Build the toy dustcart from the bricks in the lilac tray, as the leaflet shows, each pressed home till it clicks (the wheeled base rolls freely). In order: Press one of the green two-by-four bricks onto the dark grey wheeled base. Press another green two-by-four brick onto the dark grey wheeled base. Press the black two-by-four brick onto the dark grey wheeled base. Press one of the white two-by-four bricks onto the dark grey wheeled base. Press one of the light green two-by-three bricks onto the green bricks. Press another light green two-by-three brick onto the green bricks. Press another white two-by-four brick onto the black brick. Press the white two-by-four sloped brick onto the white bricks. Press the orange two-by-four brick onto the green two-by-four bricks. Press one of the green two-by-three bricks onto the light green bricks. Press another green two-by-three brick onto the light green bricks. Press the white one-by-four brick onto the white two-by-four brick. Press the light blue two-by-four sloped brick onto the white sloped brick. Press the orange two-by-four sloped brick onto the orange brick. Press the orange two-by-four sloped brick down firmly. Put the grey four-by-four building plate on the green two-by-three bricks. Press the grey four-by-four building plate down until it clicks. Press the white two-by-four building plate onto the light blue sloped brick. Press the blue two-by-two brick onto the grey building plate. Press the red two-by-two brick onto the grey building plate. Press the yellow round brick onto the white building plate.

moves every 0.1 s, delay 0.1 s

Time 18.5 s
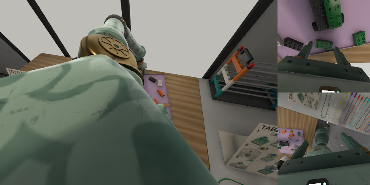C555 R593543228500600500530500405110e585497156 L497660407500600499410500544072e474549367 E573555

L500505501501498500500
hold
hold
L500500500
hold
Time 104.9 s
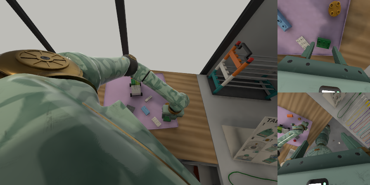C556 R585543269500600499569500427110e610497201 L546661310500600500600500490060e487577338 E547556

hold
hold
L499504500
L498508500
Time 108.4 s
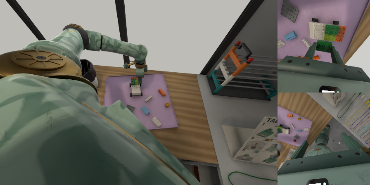C556 R585543269500600500569500427110e610497201 L498638372500600499497501600047e438553350 E547556

L493510509501494501500
L498507502
L499504500
hold
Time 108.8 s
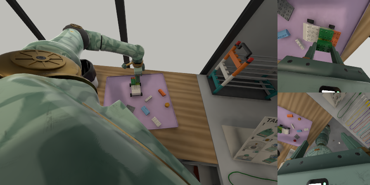C556 R585543269500600499569500427110e609497201 L496642375500600500489500599047e437553350 E547556

L500500499
hold
hold
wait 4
L500506500500501501500
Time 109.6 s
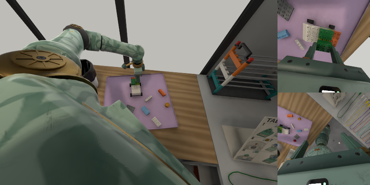C556 R585543269500600499569500427110e610497201 L496642375500600500489500599047e438554350 E547556

L500512500499501502500
L499513499
L498510499
L498507500
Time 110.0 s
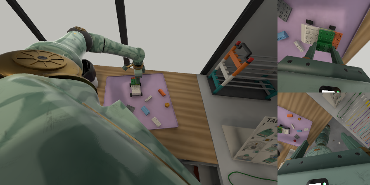C556 R585543269500600499569500427110e609497201 L495647375498600499490501599047e440556350 E547556

L499504500
hold
L500501500
L500504500
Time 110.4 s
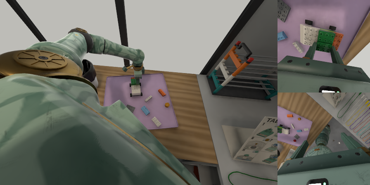C556 R585543269500600499569500427110e609497201 L495648375498600499490501599047e440557350 E547556

L500507499
L500509499
L499511500
L499510499
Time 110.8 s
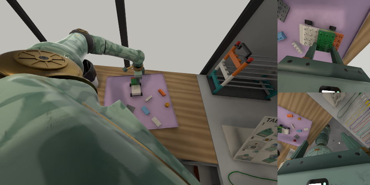C556 R585543269500600500569500427110e610497202 L495649376498600499490500599047e441558351 E547556

hold
L500506499
L499502500
hold
